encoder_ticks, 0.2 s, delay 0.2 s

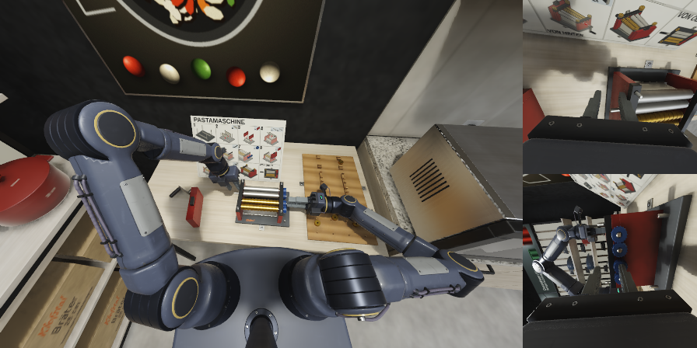R joints 89 86 62 115 -13 51 -22, 346 -140 957, 14 99 0, 0 0 -100, 33. L joints -10 41 -3 106 -5 36 4, 440 91 940, -4 -26 -97, -14 -96 26, 32. Torso joints 593. Base. Head -3 55. Camera 44 -5 1596, 57 -3 -82, -6 -100 0
3062,3028,2751,3351,1903,2623,1794,33,1935,2512,2018,3257,1990,2456,2098,32,593,0,0,2048,2009,2673

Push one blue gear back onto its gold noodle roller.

3066,3020,2754,3349,1904,2630,1795,33,1938,2506,2019,3258,1990,2462,2095,32,593,0,0,2048,2010,2673
